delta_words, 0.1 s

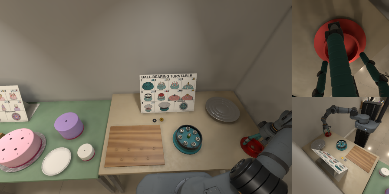R 696 851 368, -1 100 0, 98 1 -20, 108. Base. Camera 878, 0 73 68, 100 0 0

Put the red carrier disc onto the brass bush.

R down 6 tipaway 0 B500500500
